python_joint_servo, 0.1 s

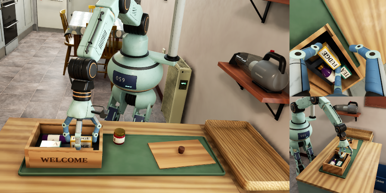R joints -8 55 69 7 36 36, 657 112 823, 21 11 -97, 82 -56 11, 79, tips 0 -53 147, 36 21 146, -40 24 147. Torso joints 285. Base. Camera 1280 524 1365, -86 -28 -43, -36 92 13
arm.servo_j([-0.132, 0.968, 1.206, 0.118, 0.621, 0.623])
arm.gripper.move(0.079)
arm.move_thumb(0.000, -0.053, 0.147)
arm.move_index(0.036, 0.021, 0.146)
arm.move_middle(-0.040, 0.024, 0.147)
torso.move(0.285)
base.move(0.000, 0.000, 0.000)

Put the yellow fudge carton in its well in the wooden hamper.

arm.servo_j([-0.135, 0.972, 1.215, 0.106, 0.603, 0.632])
arm.gripper.move(0.064)
arm.move_thumb(0.000, -0.051, 0.147)
arm.move_middle(-0.038, 0.021, 0.147)
